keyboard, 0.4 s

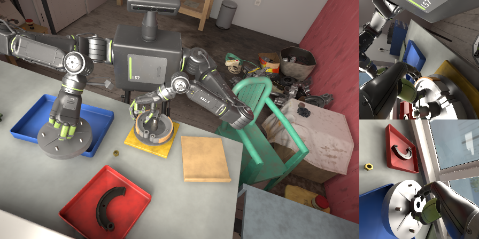R -280 605 415, -42 90 -9, 22 0 -98, 34, tips 16 22 124, 24 70 125, 7 71 125, -10 43 56, -22 41 51. L -47 661 544, -18 87 -46, 95 4 -29, 23, tips 16 -27 124, 23 -65 125, 7 -65 125, -10 -43 56, -22 -42 51. Base. Camera 733, 13 76 64, 99 -16 0

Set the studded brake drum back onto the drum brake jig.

R> x15 L> f9 x15
